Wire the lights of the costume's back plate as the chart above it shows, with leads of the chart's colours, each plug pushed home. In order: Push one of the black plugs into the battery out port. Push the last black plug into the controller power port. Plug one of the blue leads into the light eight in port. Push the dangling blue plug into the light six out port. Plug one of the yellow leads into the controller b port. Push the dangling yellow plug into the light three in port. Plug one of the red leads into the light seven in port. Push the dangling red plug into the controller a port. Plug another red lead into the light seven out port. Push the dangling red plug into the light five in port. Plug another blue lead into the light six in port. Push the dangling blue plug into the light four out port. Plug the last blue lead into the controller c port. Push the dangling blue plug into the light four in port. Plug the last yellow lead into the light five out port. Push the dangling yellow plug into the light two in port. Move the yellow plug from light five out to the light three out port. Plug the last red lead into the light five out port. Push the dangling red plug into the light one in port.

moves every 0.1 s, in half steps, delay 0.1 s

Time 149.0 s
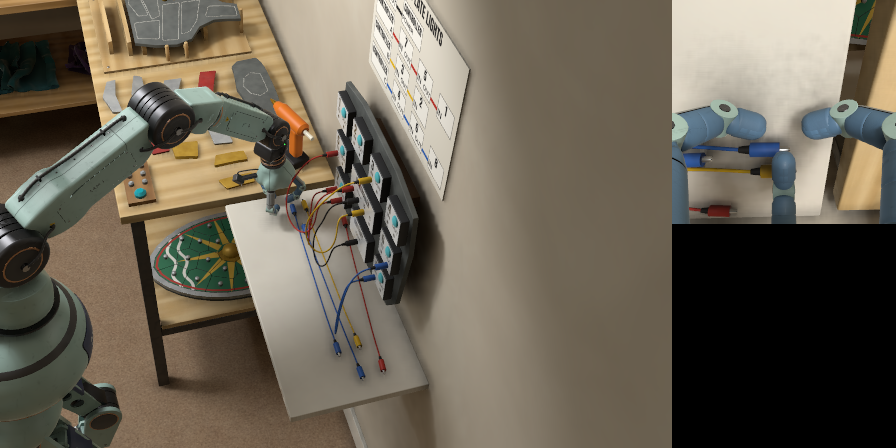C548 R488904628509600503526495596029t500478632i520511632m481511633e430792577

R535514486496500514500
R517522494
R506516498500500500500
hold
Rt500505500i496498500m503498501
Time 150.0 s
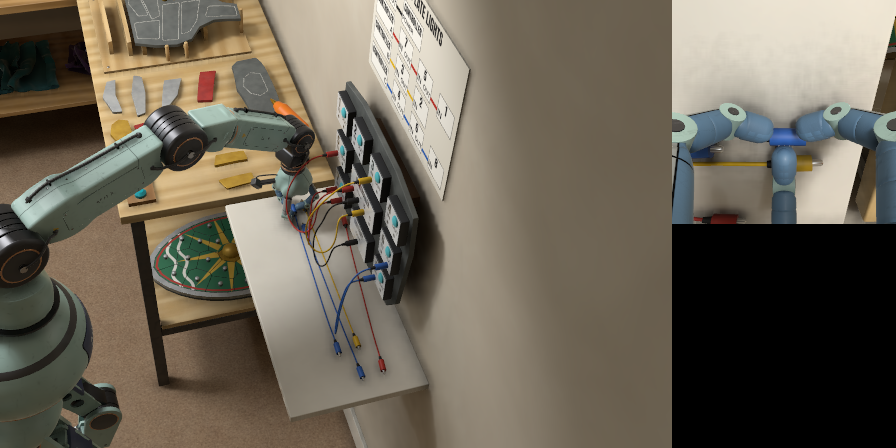C548 R495907626501600501526499597016t500484632i516508633m488507630e436804575

Rt500504500m497502502
Rt500500499i497500499m500500501
Rt500501498i494497497m503498499
Rt500501498m503498500
hold
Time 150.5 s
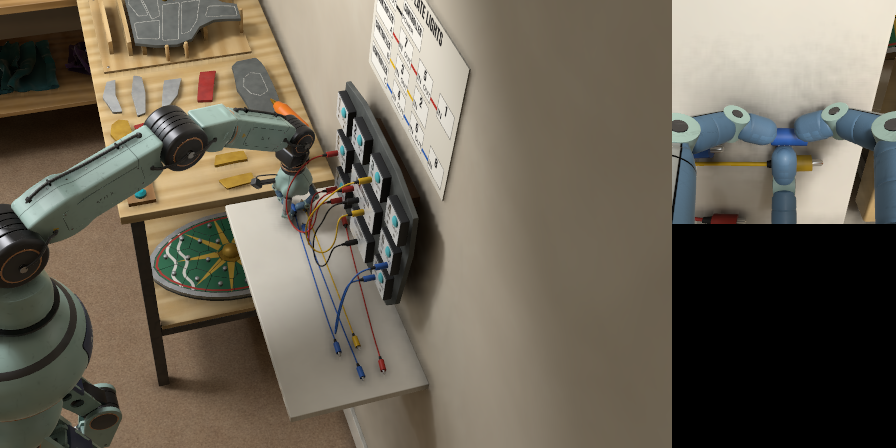C548 R495907626501600501526499597014t500485631i515507632m488507630e436804575

Ri495500498
hold
hold
R482500508
R461494517500498500500m502498499
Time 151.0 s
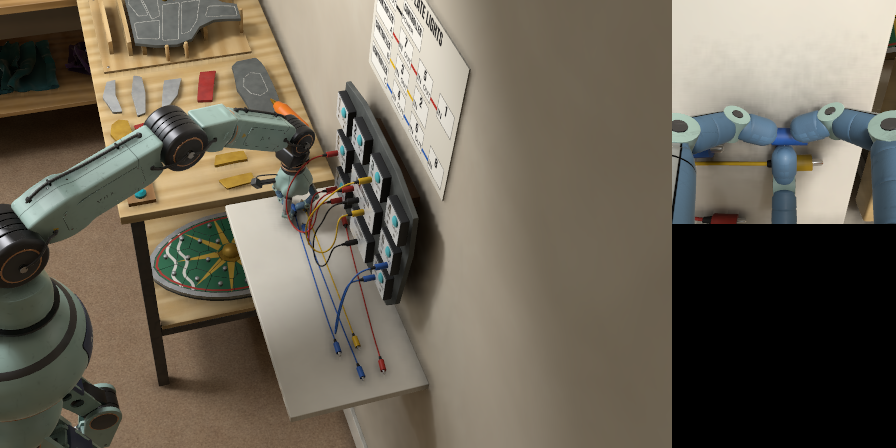C548 R494906626501600501526499596013t500486631i514506632m488507631e436804575

R440492516i496501499m504497498
R423496504t500502500i497499499m503498499
R417500490500498500500
R419500478
R422502469499498503500t500503502i499499503m501500503
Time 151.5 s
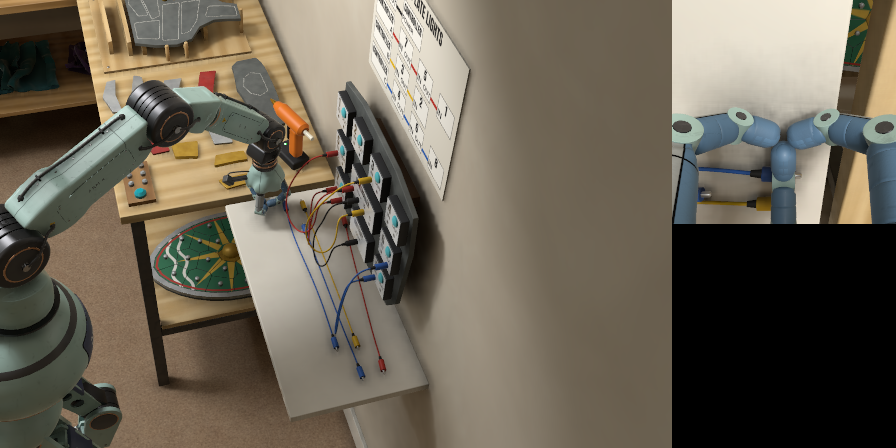C548 R476906627502600501524499597006t500488631i509506630m491505630e429791577

R425504466i499499503m502500503
R439506468499498503500t500503501i498499502m502499502
R466504480t500505500i496497500m504498500
Rt500505500i496497500m504497500
R500500500t500501500i498499499m502499499
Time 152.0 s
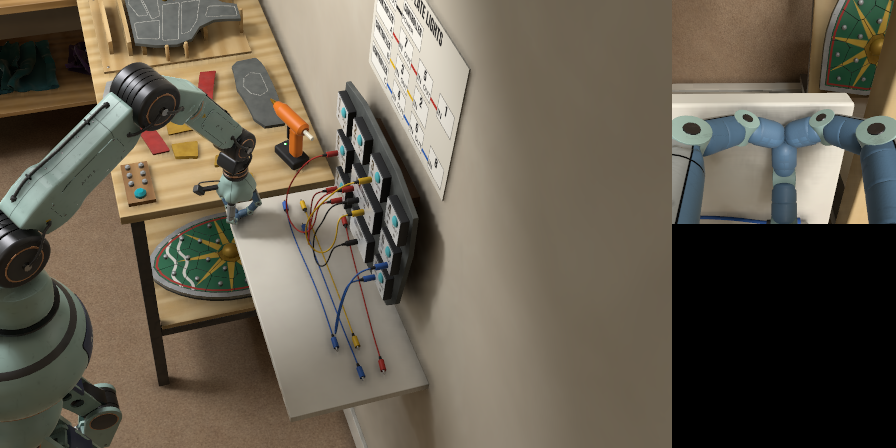C548 R461907619501600501523499597000t500492633i507504633m493504633e424779576

R500500500500500500500t500502498i496498497m504497497
R508498506t500500498i498499497m502499497
R523496513t500494500i504502499m496502499
R539494523499504498500t500487501i511506500m489506500
R549492528501512497500t500486502i512507500m488507500
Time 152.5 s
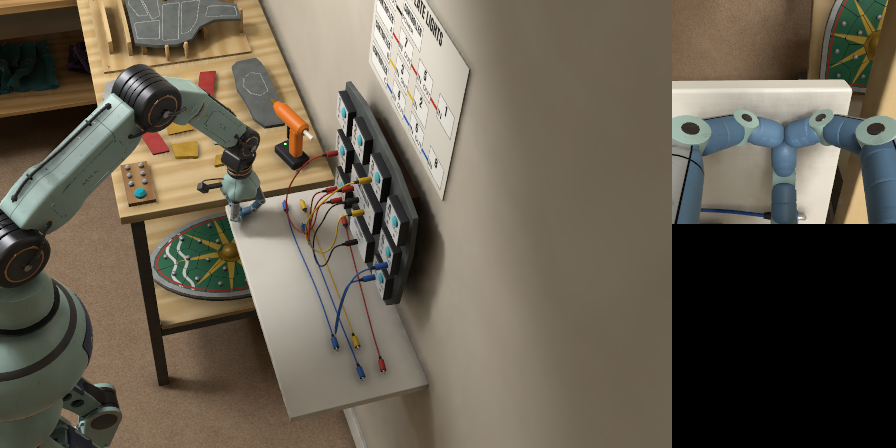C548 R464906621501600501523499597003t500489633i508505632m492505632e424780576

R550490530501514496500t500491499
R544492525501510496500
R537492522
R528496516
R518496509
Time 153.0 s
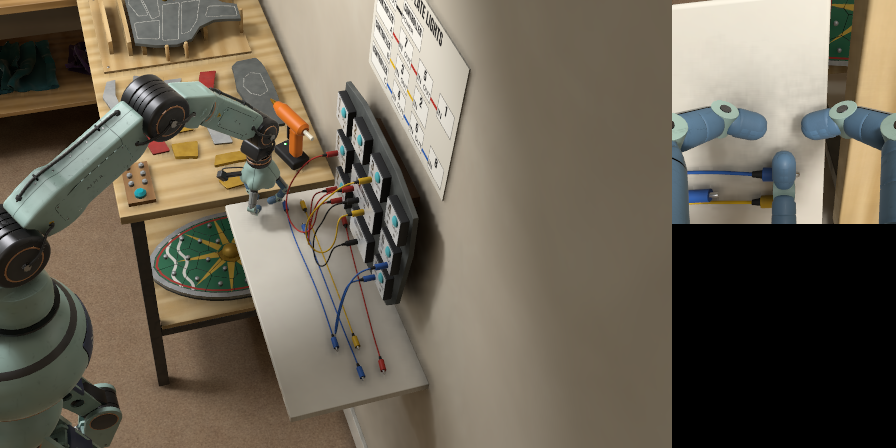C548 R476904628503600501531498595028t500478632i519511633m481511633e427788578

hold
R501500502
hold
R500500500
hold
R506500498
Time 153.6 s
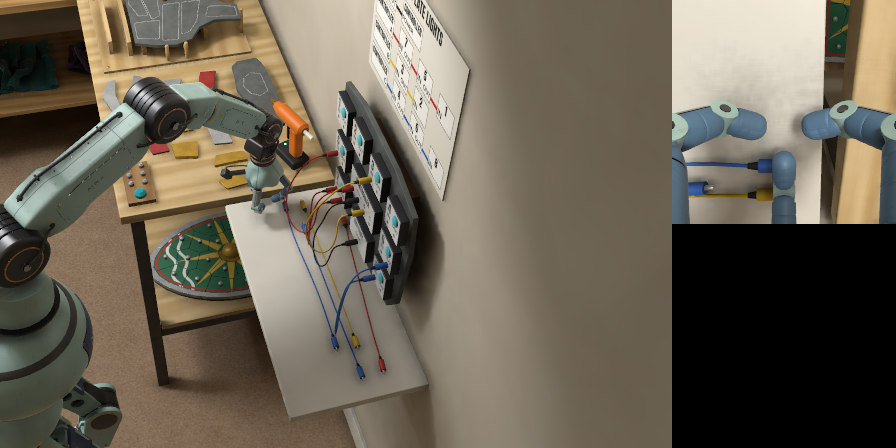C548 R478904629504600501531498595028t500478632i519511633m481511633e428789578

R525502498503500495500
R541504497504500492500
R551508496503500491500
R549512496501500491500
R530522496
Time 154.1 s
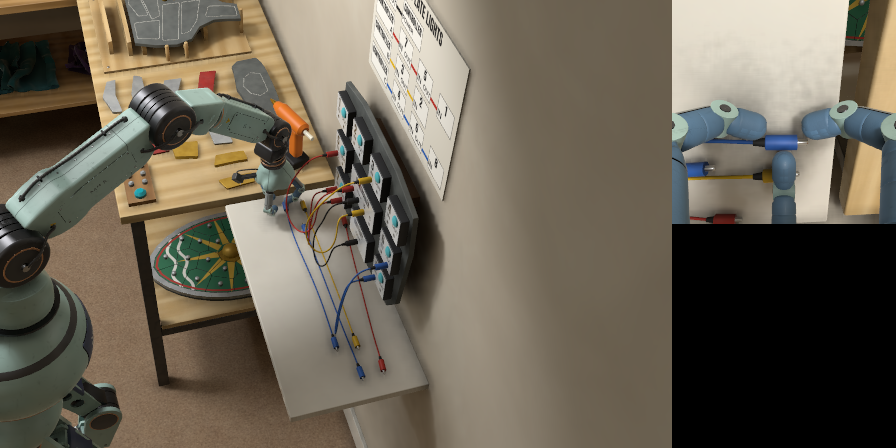C548 R487905628509600503531494595028t500478632i519511633m481511633e430792577

R512526498501500497500
R500516500
R498504501
hold
Rt500505500i496498500m504498500
